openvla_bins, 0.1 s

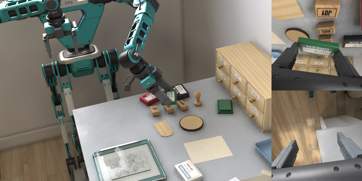R -286 -154 1612, 10 83 54, 96 -22 17, 94. L 121 15 1546, 69 63 37, 6 -55 83, 83. Camera 957, -10 -83 -54

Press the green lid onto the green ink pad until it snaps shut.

128 128 128 128 128 128 255 145 124 127 128 130 129 178
